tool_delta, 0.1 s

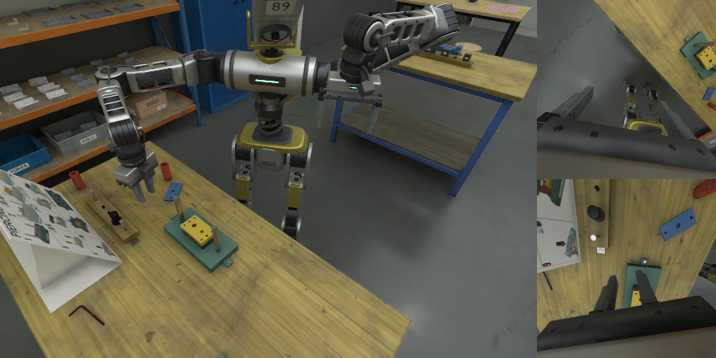R -347 619 617, 0 100 0, 37 0 93, 32. L 189 387 629, 0 100 0, -98 0 19, 110. Base. Camera 776, 1 67 74, 100 -1 0

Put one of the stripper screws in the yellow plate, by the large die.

R552496512500500487500 L500500500 B500500500
